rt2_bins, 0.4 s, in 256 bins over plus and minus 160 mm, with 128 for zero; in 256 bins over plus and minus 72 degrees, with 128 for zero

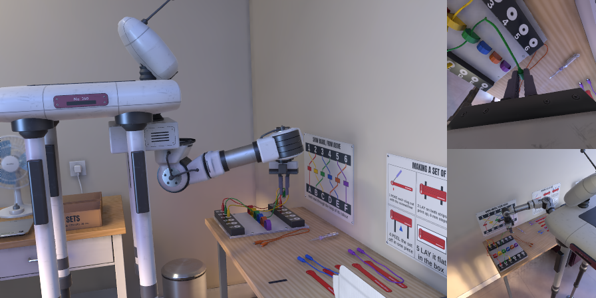R 688 206 154, -4 -7 -100, 88 -47 0, 11. Base. Camera 43 -1409 608, 24 96 -16, 97 -25 -5

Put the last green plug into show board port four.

0 153 179 144 161 110 86 254 128 128 128
